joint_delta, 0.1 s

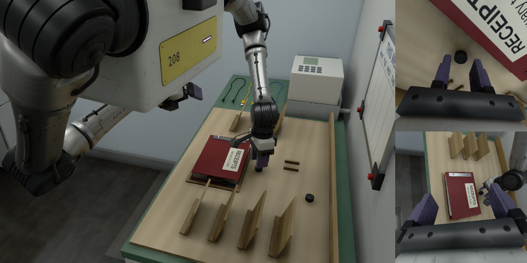R joints -34 -3 -89 105 -39 -48 150, -92 275 285, 20 81 -55, 88 10 47, 94. L joints -19 66 -51 114 23 -50 98, 130 375 59, 0 0 -100, -63 78 0, 36. Torso joints 615. Base. Camera 364 -507 721, -40 75 -52, 89 46 -2

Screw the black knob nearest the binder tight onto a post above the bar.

R500499500499500501500500 L509469493453495514477464 B500500500
